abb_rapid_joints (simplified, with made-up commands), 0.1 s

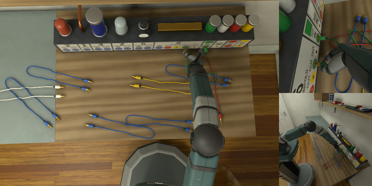R joints -4 58 82 10 117, 763 67 46, 60 58 -56, 4 -71 -70, 4, tips 15 33 124, 16 59 125, 7 45 62. Torso joints 710. Base. Camera 366 235 1276, 13 2 -99, 19 -98 1
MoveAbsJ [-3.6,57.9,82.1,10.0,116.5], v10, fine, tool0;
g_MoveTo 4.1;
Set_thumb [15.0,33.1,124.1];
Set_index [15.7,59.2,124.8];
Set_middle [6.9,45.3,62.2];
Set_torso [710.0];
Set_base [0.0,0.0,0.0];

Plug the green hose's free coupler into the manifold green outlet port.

MoveAbsJ [-3.7,58.4,78.1,17.5,116.7], v300, fine, tool0;
g_MoveTo 0.0;
Set_thumb [15.4,41.8,121.7];
Set_index [16.8,51.5,122.4];
